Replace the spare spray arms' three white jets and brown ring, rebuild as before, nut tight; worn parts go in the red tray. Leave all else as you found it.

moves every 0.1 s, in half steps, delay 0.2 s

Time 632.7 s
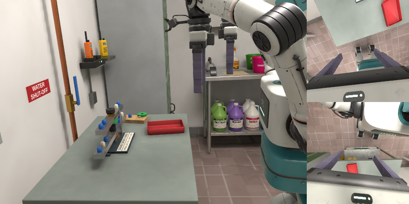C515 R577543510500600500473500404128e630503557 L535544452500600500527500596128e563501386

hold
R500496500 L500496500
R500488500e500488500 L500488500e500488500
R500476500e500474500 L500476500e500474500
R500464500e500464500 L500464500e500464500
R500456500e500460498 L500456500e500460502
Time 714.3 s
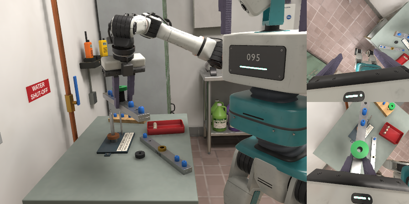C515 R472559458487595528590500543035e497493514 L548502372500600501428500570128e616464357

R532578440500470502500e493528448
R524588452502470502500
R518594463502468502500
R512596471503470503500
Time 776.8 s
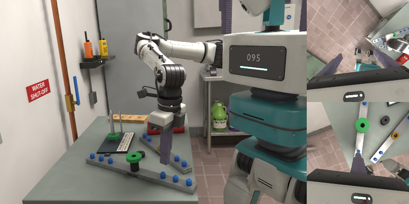C515 R500593425486599509555500583000e494511490 L548502372500600501428499570128e616465357

R459500528512500516540
R478508513506500509522
R491512506
R497510503
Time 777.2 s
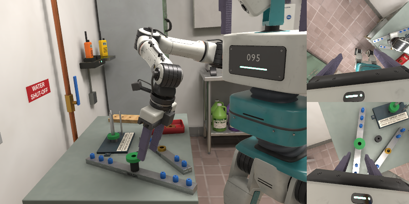C515 R489591432471594519555500584060e495507490 L548502372500600501428499570128e616465357

R498506500
hold
hold
hold
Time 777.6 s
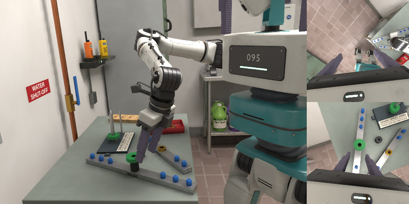C515 R488592433471594519555500584060e494508490 L548502372500600501428499570128e616465357

R495520505500498500500
R488540511500496500500e495514505
R483558514e493524506
R478568513500498500500e493534504
R482562512500498500500e494534501
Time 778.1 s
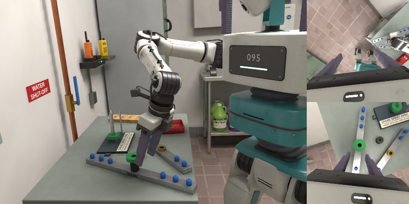C515 R487597434470594519554500584060e494509491 L548502372500600501428499570128e616464357

R486546509e496524501
R491528506
R497512503
R498504500
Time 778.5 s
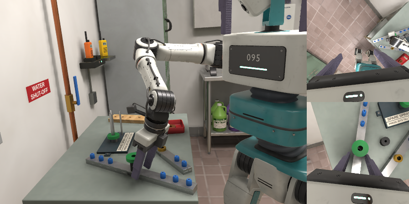C515 R483610436470593519553500585060e493516491 L548502372500600501428499570128e616464357

hold
hold
R500498500500500500460
R500498500500500500460
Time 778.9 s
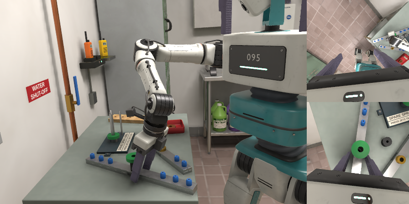C515 R482611437470594519553500585060e492517492 L548502372500600501428499570128e616464357

R500500500500500500460
hold
R500500500500500500460
R500500500500500500466
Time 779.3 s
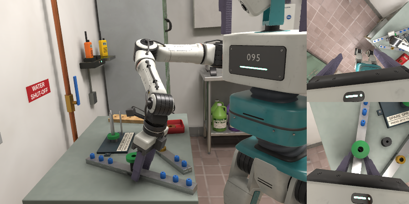C515 R482611437470594519553500585039e492517492 L548502372500600501428499570128e616464357

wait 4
R500486500
R500470500
R498448500498506500500
R500432502498514500500
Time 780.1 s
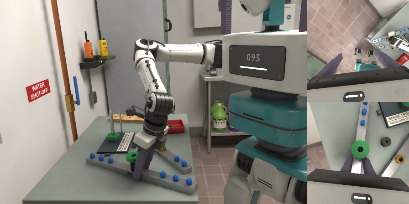C515 R482610437471594519553500585035e492517492 L548502372500600501428499570128e616464357

R499414504498520500500
R500402508498526498500e507452515
R495396515498530498500e510450516
R490398521500530498500e511452522
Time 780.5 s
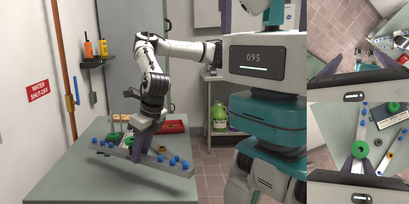C515 R482594438474594520563501578035e493510495 L548502372500600501428499570128e616464357

R486400530500528498500e510458528
R480404539500530500500e510462535
R475414553500530500500e509466541
R471424562500530500500e509472547
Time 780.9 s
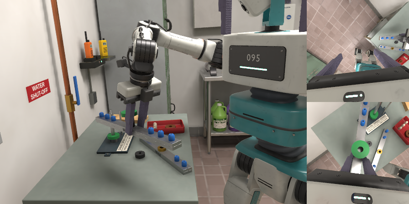C515 R480572443481595524579500561035e495500501 L548502372500600501428499570128e616465357

R463440572502530500500e507482552
R457454581502530500500e507488552
R454472588502530502500e512482555
R455486590504530501500e511488551
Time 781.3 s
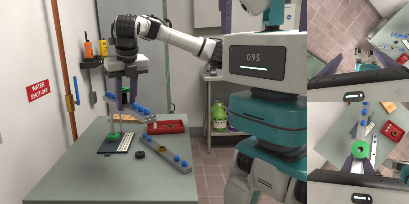C515 R472558458488596527591499541035e496495511 L548502372500600501428499570128e616464357

R455500590504530501500e506504546
R455514590504528501500e502514545
R454526588506528501500e500520539
R457532583506530501500e499522531
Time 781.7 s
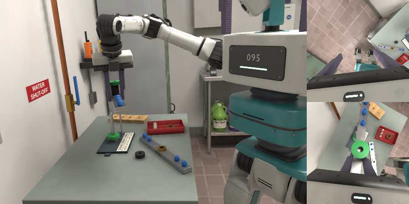C515 R462556478495595530598499519035e498494524 L548502372500600501428499570128e616465357

R463538572507528503500e499522525
R470538558505522503500e496524517
R482532539504516501500e496518509
R490524521504510501500e496512501
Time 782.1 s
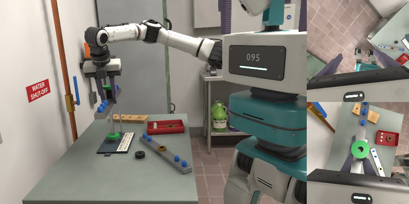C515 R453565495502594534600499497035e498499531 L548502372500600501428499570128e616464357

R495510507e500504500
R500500502502502500500e502498500
hold
hold
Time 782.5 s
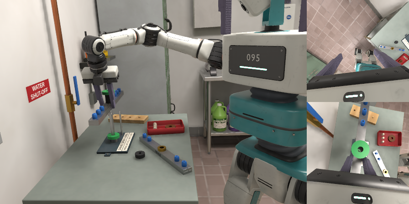C515 R451570500503594535600500490035e497502533 L548502372500600501428499570128e616465357

hold
hold
R502496498
R501494496
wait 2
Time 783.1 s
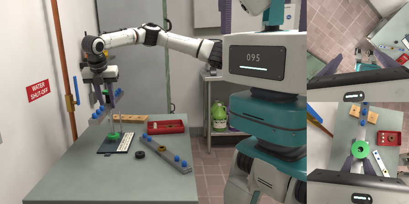C515 R451570500504594535599500490035e497502533 L548502372500600501428499570128e616464357

hold
R502508502
R502522502
R500528502
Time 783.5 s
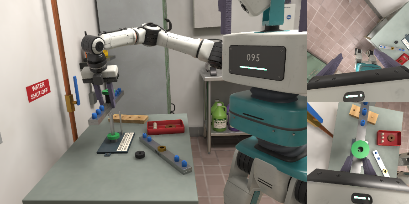C515 R451570499504594535599500490035e497502532 L548502372500600501428499570128e616464357

R500528502
R502530500
R502530500
R500536500
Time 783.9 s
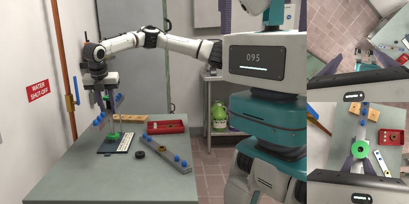C515 R451577500504594535599500490035e497504533 L548502372500600501428499570128e616464357

R500544500e495514495
R502550500e495516495
R502548498e494516493
R502548500e494516493
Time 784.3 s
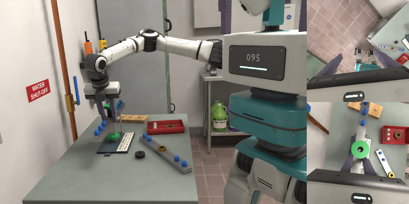C515 R451586500504594535599499490035e496508533 L548502372500600501428499570128e616464357

R500546500e494516491
R500538500
R500526500
R500514500
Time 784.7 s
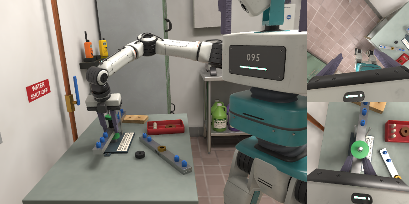C515 R451598500504594535599499490035e494512531 L548502372500600501428499570128e616464357

R500504500
R500498498
hold
R502498500
hold
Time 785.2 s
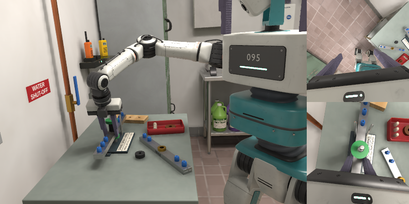C515 R451601500504594535599500490035e494514531 L548502372500600501428499570128e616464357

hold
R500502500500500500525
hold
hold
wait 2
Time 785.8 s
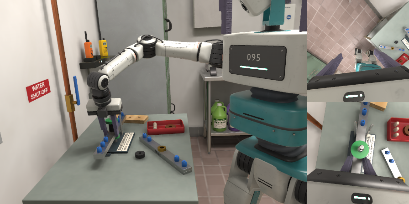C515 R451601500504594535599500490035e494514531 L548502372500600501428499570128e616464357

hold
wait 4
R500500502
hold
hold
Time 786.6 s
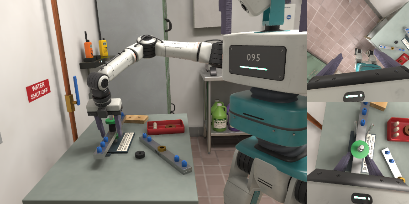C515 R451601500504594535599500490060e494514531 L548502372500600501428499570128e616464357

hold
R499482494
R497462486
R496438474
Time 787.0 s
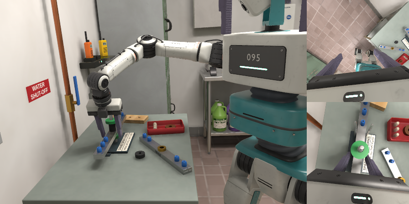C515 R451601500504594535599500490060e494514531 L548502372500600501428499570128e616464357

R501422469500498500500e502466483
R517432467496492499500e507464496
R540454467491486496500
R568476464486480493500
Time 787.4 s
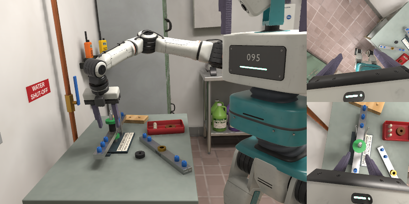C515 R451587494503594534600500491060e494509529 L548502372500600501428499570128e616464357

R589490460482474494500
R601498459480470494500
R604504460480470494500e518500543
R604510460480470494500e517500537
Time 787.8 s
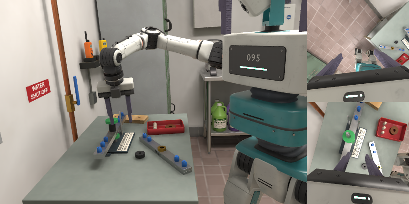C515 R467582486501597524600496509060e497505535 L548502372500600501428499570128e616465357

R602514461480470494500
R598520464481470496500
R591526465481472498500
R568530475485478497500
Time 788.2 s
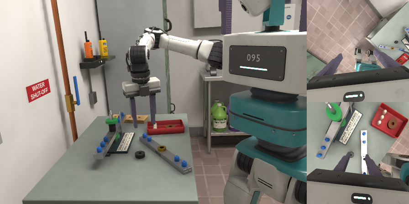C515 R490584477500599510594497533060e501506543 L548502372500600501428499570128e616465357

R540530485489486498500
R517524492
R506516499498498498500
R500510500
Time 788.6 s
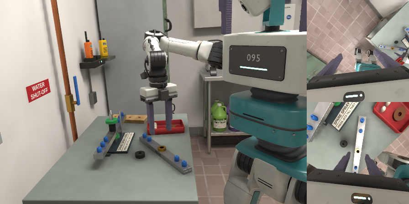C515 R502590473499600500589501546060e501509546 L548502372500600501428499570128e616465357

R498506500
hold
R500502500
hold
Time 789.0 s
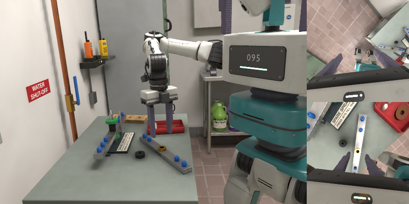C515 R502592472500600500588501547060e501511547 L548502372500600501428499570128e616465357

hold
R500520500
R498542500502498500500e492508490
R498560500e489514486
R498570500e489522486
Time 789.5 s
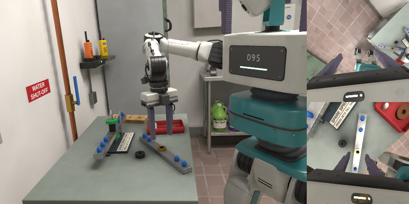C515 R503596473500600500588500547060e501511546 L548502372500600501428499570128e616465357

R500564500
R500548500
R498528500
R498514500
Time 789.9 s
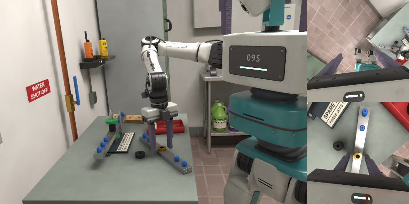C515 R502609473500600501588500547060e498515543 L548502372500600501428499570128e616465357

R500504500
hold
R500500500500500500460
R500500500500500500460
R500500500500500500460
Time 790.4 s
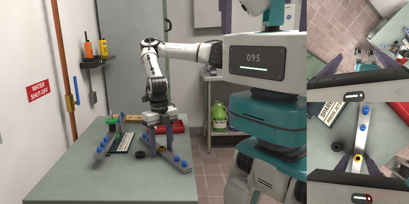C515 R502612473500600500588500547060e498517542 L548502372500600501428499570128e616465357

hold
R500500500500500500460
R500500500500500500466
hold
hold
